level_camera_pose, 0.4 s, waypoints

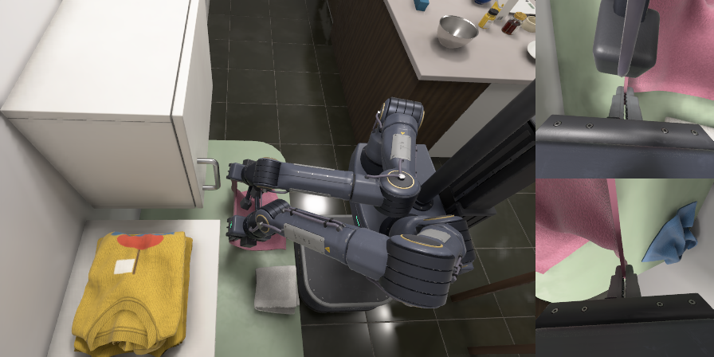R -33 825 504, -40 80 44, -90 -43 -4, 3. L -25 825 301, -43 90 11, 90 43 3, 3. Base. Camera 1735, 8 85 52, 100 -9 0
R492706376460580544410457496003 L494706325457590511590543503003 B500500500

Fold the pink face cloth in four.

R482712376447571547419441497000 L484712324441580509581559503000
